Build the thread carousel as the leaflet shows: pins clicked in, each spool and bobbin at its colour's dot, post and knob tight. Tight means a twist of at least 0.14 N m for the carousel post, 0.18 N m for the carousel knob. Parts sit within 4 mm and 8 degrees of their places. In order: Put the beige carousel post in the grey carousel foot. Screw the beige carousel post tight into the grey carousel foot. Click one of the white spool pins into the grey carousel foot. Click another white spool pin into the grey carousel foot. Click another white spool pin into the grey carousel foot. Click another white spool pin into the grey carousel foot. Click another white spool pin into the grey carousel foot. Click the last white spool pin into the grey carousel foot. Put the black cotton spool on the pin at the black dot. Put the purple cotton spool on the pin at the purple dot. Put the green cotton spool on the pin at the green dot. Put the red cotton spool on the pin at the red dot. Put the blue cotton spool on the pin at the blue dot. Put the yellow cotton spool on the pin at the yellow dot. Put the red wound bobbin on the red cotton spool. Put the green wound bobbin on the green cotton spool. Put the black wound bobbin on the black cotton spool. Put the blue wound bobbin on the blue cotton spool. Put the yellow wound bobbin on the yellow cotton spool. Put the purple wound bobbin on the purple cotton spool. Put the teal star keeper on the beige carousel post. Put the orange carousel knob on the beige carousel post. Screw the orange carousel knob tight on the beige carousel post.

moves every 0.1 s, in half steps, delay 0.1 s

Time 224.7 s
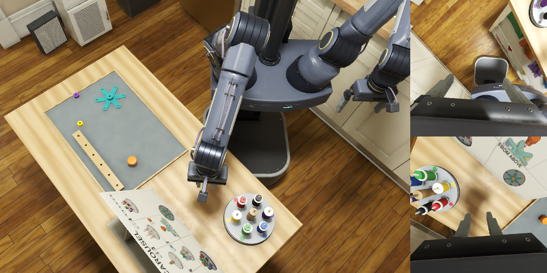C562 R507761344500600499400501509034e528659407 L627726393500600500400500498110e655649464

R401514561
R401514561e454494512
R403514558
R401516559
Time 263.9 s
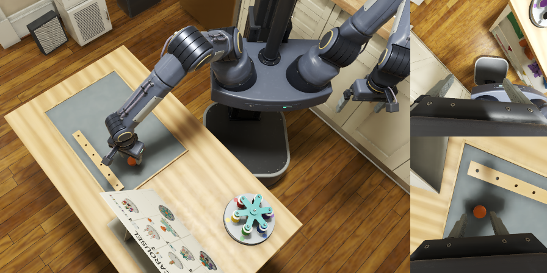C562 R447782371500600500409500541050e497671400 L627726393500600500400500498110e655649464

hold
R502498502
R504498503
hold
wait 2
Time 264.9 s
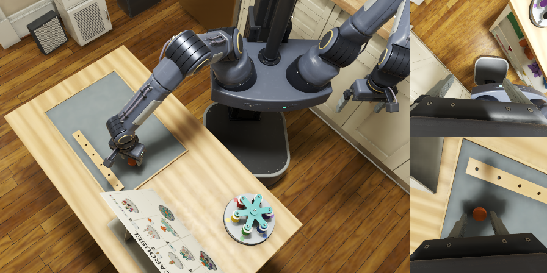C562 R447789372500600500408500540050e495674398 L627726393500600500400500498110e655649464

R502522502
hold
hold
R500498502500500500460
R500498502500500500460
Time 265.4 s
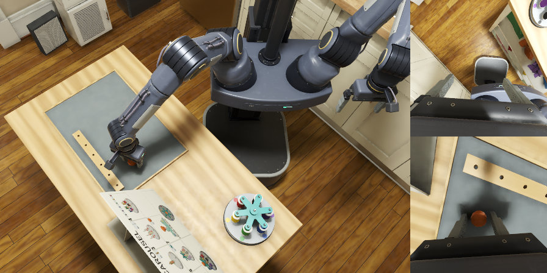C562 R447792372500600500408500540050e494676397 L627726393500600500400500498110e655649464

R502498502500500500460
R502498500500500500460
R500498500500500502466
R500498502
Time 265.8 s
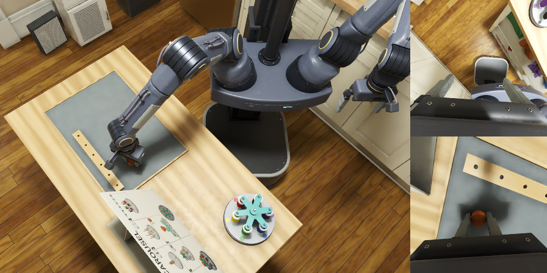C562 R447792372500600500408500540032e494676396 L627726393500600500400500498110e655649464

hold
hold
hold
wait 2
R513468496498490500500
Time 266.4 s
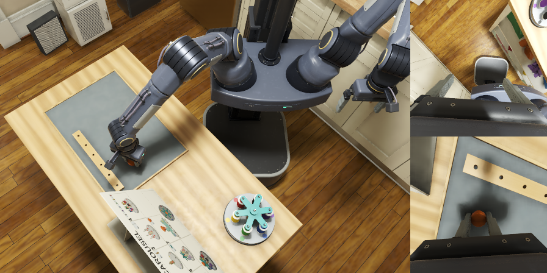C562 R447792372499600500408499540032e494676397 L627726393500600500400500498110e655649464

R526438489498478500500e531462522
R551424479500468500500e547452526
R575432466502462500500e553456523
R588446459502460500500e552462521
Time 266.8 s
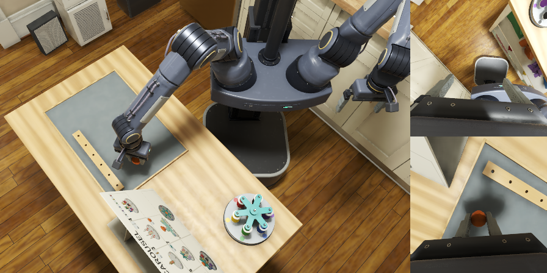C562 R457779367499600500402499521032e503666402 L627726393500600500400500498110e655649464

R597454456500458498500e552468519
R599460455500458498500
R599464455500458500500
R599470455500460500500
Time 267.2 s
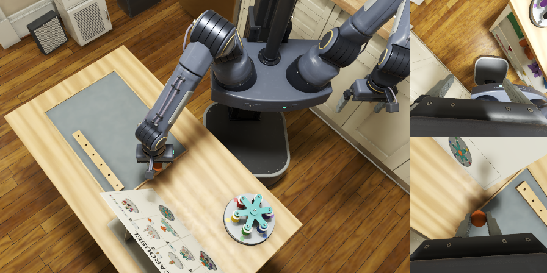C562 R477770358500600500400500490032e513661406 L627726393500600500400500498110e655649464

R601472453500458500500
R599474453500460500500
R599474453500460500500
R601478455500460498500
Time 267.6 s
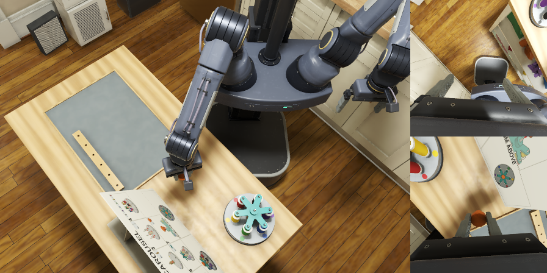C562 R501764347499600500409499458032e521659406 L627726393500600500400500498110e655649464

R601480455500458498500e540508489
R599482453498458500500
R603482451498458500500
R603482451500460500500
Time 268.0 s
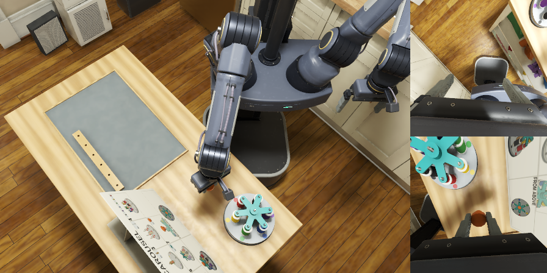C562 R522761337500600500426500433032e529661404 L627726393500600500400500498110e655649464

R599484455500460500500
R601488453500458498500
R597490454498460498500
R586496461498466500500e538534473
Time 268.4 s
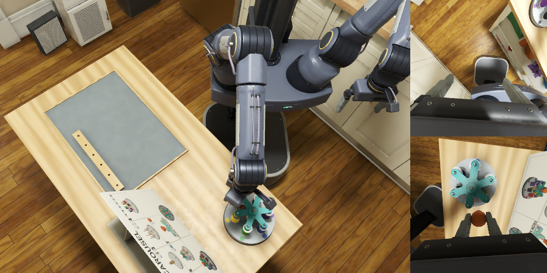C562 R541759328500600500446500416032e537667399 L627726393500600500400500498110e655649464

R569500469498472500500e535532477
R539502483500484500500
hold
hold
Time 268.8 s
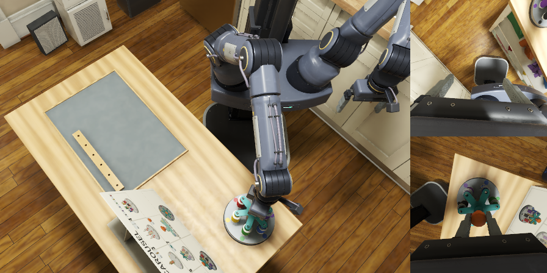C562 R551759323500600500458500409032e542671396 L627726393500600500400500498110e655649464

R498498502
R500500502
R500506502
R498512502
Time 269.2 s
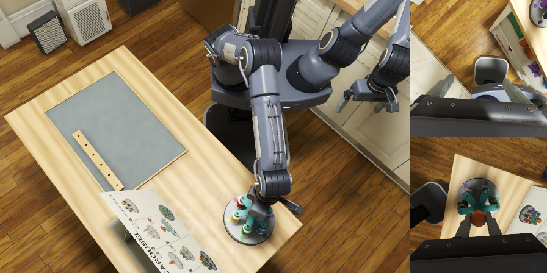C562 R551759323500600500457500409032e542671396 L627726393500600500400500498110e655649464

R498516502
R498514502
R500510502
R500508502
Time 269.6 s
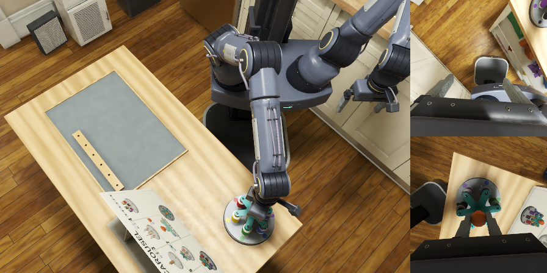C562 R550762323500600500457500410032e542672395 L627726393500600500400500498110e655649464

R500510502
R500510502
R500504500498500498500
hold
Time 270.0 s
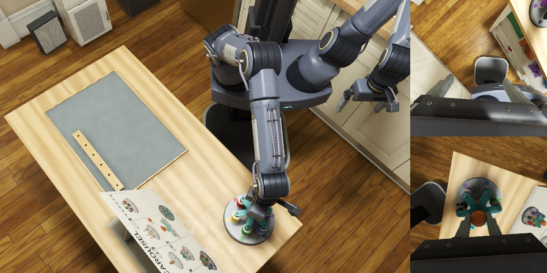C562 R550763323500600500457500410032e542673394 L627726393500600500400500498110e655649464

hold
R500504502500544500500
R500504502500588500500
R500504502500608500500
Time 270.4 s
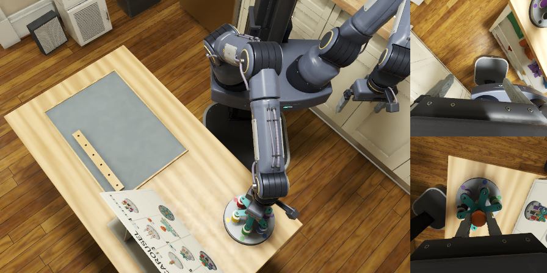C562 R551763323500600500433500426032e544673395 L627726393500600500400500498110e655649464

R500504502500612500500e538510503
R500504502500614500500
R500504502500614500500
R500504502500614500500
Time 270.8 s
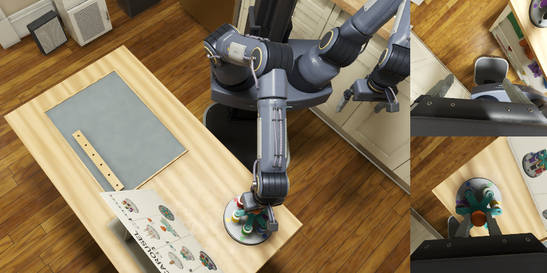C562 R550763323500600500400500498032e550674396 L627726393500600500400500498110e655649464

R500504502500612500500
R500504502500616500500e536520501
R500504502500612500500
R500504502500612500500
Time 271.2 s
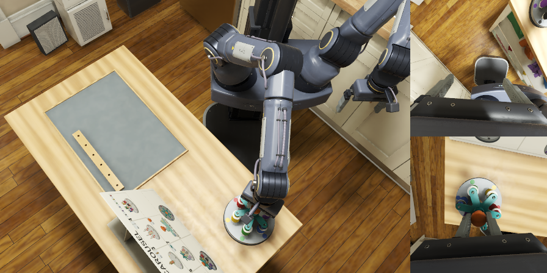C562 R550763323500600500437500578032e557677397 L627726393500600500400500498110e655649464

R500504500500612498500
R500504500500612498500e531522498
R500504500500610500500
R500504500500602500500
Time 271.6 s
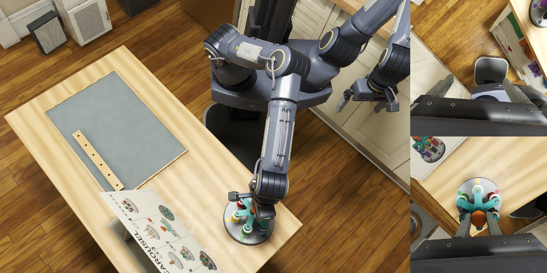C562 R550763323500600500501500600032e563681397 L627726393500600500400500498110e655649464

R500504500500594500500
R500504500500598500500
R500504500500608500500e524526499
R500504500500612500500
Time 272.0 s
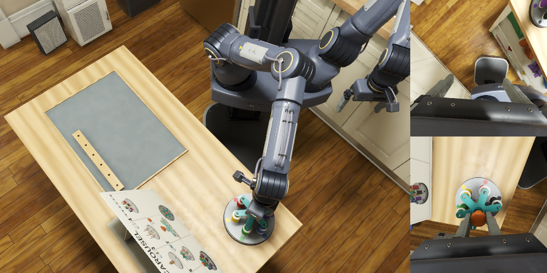C562 R550763324500600500567500574032e567684397 L627726393500600500400500498110e655649464

R500504500500604500514
R500504500500568500511
R500504500500526500500
hold
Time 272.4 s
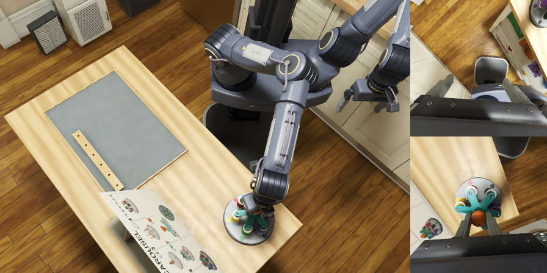C562 R550764323500600500594500534033e569687397 L627726393500600500400500498110e655649464

hold
hold
hold
hold
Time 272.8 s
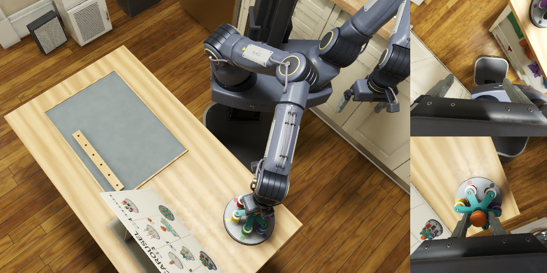C562 R551764323500600500594500533043e569687397 L627726393500600500400500498110e655649464

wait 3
R497498504
R496498503500502500500
hold
hold
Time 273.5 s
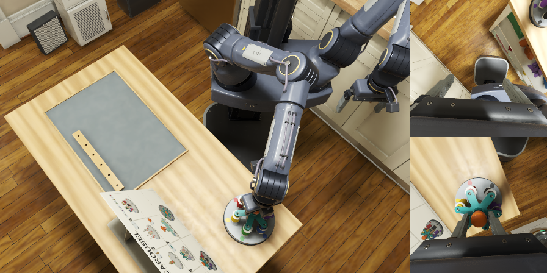C562 R550764323500600500595500533043e569687397 L627726393500600500400500498110e655649464

hold
R500500502500454498500e494496497
R500500502500410498500
R498498502498390500500
R498498502498386500500
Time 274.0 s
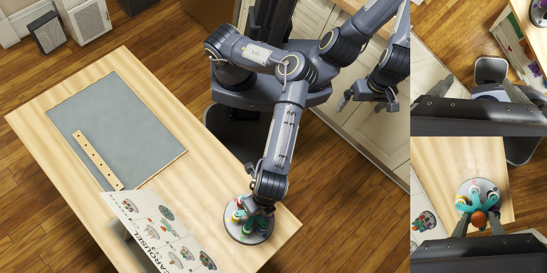C562 R550764323500600500573499568043e567684397 L627726393500600500400500498110e655649464

R498498502500388500500e478484497
R498498502500386500500
R500498502500386500500
R498498502500384500500
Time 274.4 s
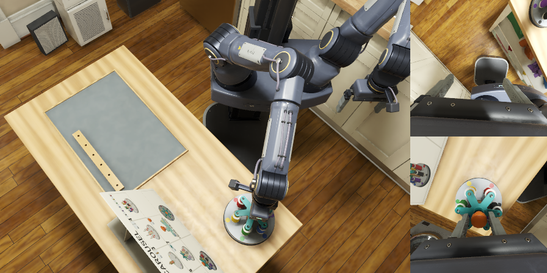C562 R550764323500600500501500600043e562680397 L627726393500600500400500498110e655649464

R498498502500386500500e474486497
R500498502500386498500
R500500502500386498500
R498498502498386500500
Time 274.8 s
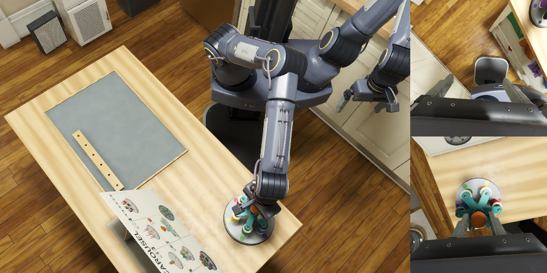C562 R550764323500600501421500561043e555677396 L627726393500600500400500498110e655649464

R498498502498388500500e474490499
R500498502500388500500
R500500502500398500500
R498498502500406500500
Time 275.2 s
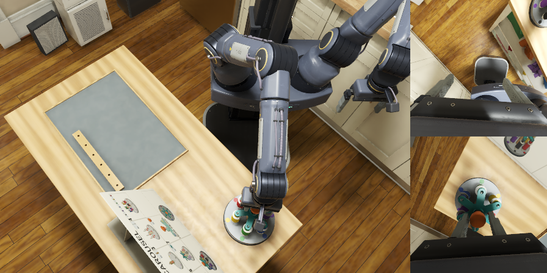C562 R550764323500600500400500495043e549674396 L627726393500600500400500498110e655649464

R497498504500404500500
R500498502500392500500e474494495
R500498502498386500500
R500500502498388500500
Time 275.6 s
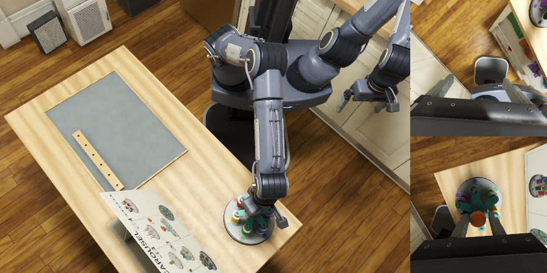C562 R550764323500600500429500429043e544673395 L627726393500600500400500498110e655649464

R498498502500388500500
R498498502500388500500
R500498502500388500500e473502494
R500498502500386500500
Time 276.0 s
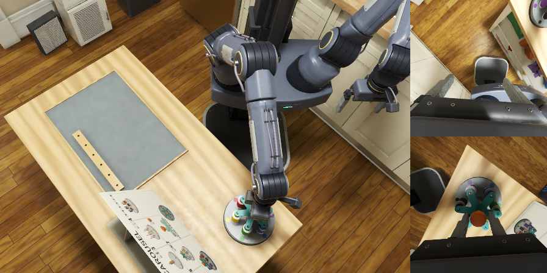C562 R550764323500600500503500400043e536672393 L627726393500600500400500498110e655649464

R500500502500388500500
R498498502500386498500
R500498502500388498500
R500498502498394500500e476502495
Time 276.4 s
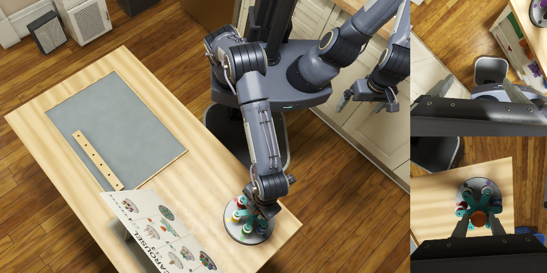C562 R550764323501600501575500434043e529673392 L627726393500600500400500498110e655649464

R500500502498434500500
hold
R500498502500496500500
R500498502500500500460
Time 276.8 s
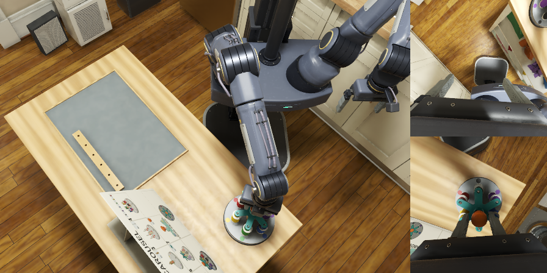C562 R550764323500600500595500469043e528673392 L627726393500600500400500498110e655649464

R500498502500500500460
R500498502500500500460
R500498502500500500463
hold
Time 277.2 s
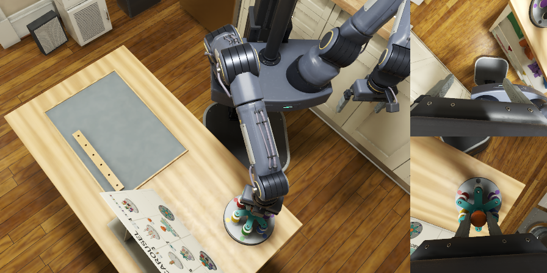C562 R550764323500600500595500469032e528673392 L627726393500600500400500498110e655649464

hold
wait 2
R498500502500544500500
R498500502500590500500
R498500502500612500500
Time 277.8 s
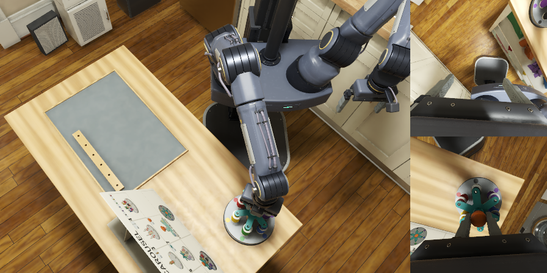C562 R550764323501600500575500434032e530673392 L627726393500600500400500498110e655649464

R498500502500614500500e535498507
R498498502500614500500
R498498502500612500500
R498498502500612500500
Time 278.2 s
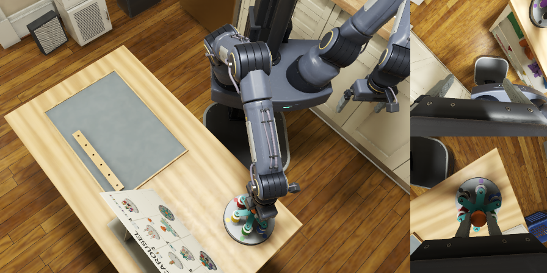C562 R550764323501600500513500401032e536672393 L627726393500600500400500498110e655649464

R498498502500614500500
R498498502500614500500e538506503
R498498502502612500500
R498498502502614500500
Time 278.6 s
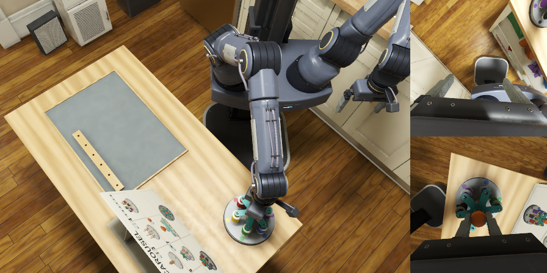C562 R550764324501600500437500423032e543673395 L627726393500600500400500498110e655649464

R498498502500614500500
R498498500500612500500
R498498500502612500500e536514501
R498498500500600500500
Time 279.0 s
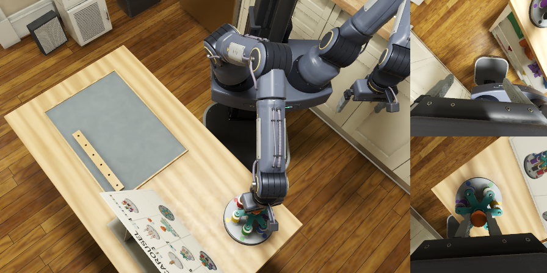C562 R550764324500600500400500493032e550674396 L627726393500600500400500498110e655649464

R498498500500594500500
R496498499500598500500
R496498499500608500500
R496498499500612502500e534520503
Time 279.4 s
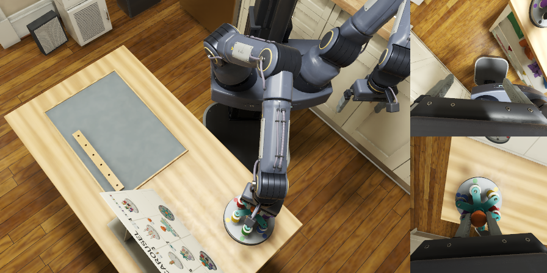C562 R551764324501600500421500561032e555677396 L627726393500600500400500498110e655649464

R496498501500614502500
R496498501500612502500
R496498501500612502500
R496498501500616502500e530524500
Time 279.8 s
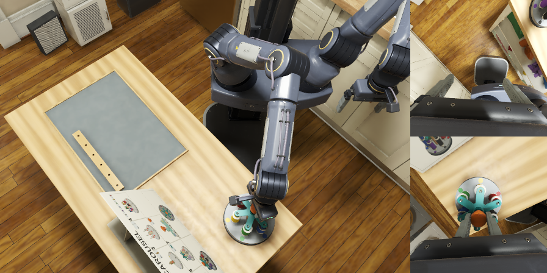C562 R551764324500600500491500600032e562680397 L627726393500600500400500498110e655649464

R496498501500614500500
R496498501500614500500
R496498501502610500500
R496498501502612500500e523526497
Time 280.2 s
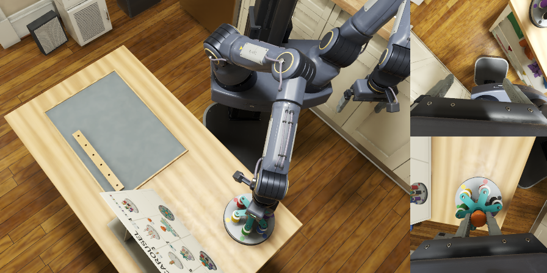C562 R551764323501600500567500575032e567684397 L627726393500600500400500498110e655649464

R496498503502604500514
R497498504500566500511
R497498504500526500500
hold
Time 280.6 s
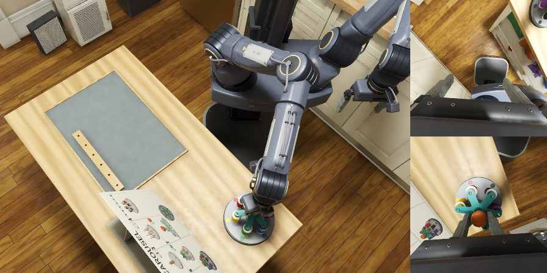C562 R550764323500600500594500533046e570687397 L627726393500600500400500498110e655649464

hold
hold
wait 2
R498498502500456500500
R498498502500412500500
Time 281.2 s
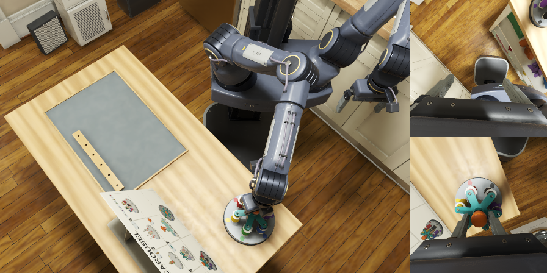C562 R550764324500600500593500536043e569687397 L627726393500600500400500498110e655649464

R498498502500388500500e480484497
R498498502500388500500
R498498502500388500500
R498498502498388500500e478482497
